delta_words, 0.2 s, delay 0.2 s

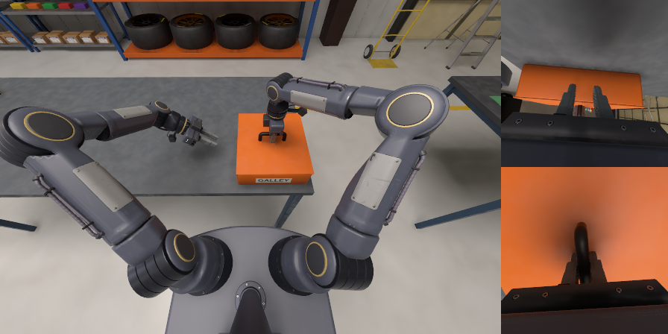R 92 525 468, 0 100 0, 1 0 -100, 15. L -154 543 469, 77 64 1, -1 0 100, 27. Base. Head 0 58. Camera 1451, 0 85 53, 100 0 0

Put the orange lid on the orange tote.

R right 1 up 2 tipaway 0 close 15 L right 0 B500500500 E500500
